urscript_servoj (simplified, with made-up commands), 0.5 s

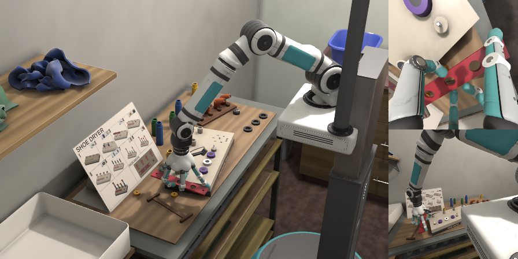R joints -49 50 92 -3 36 -40, 447 442 86, 4 0 -100, -2 100 0, 40, tips 0 -31 133, 99 -33 141, 15 22 133, -15 22 133, -96 -33 142. Torso joints 788. Base. Camera -365 1903 1370, 39 -75 -53, -89 -46 0
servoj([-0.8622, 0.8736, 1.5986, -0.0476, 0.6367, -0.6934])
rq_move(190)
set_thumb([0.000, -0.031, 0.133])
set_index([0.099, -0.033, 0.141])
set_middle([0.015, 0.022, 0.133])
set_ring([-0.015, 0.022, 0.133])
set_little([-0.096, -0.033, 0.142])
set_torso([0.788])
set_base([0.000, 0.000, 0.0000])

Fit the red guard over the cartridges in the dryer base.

servoj([-0.7359, 0.6743, 1.8523, 0.0002, 0.6329, -0.0402])
rq_move(214)
set_thumb([0.000, -0.027, 0.130])
set_index([0.100, -0.032, 0.140])
set_middle([0.015, 0.017, 0.131])
set_ring([-0.015, 0.016, 0.130])
set_little([-0.091, -0.030, 0.145])
set_base([0.000, 0.000, 0.0001])
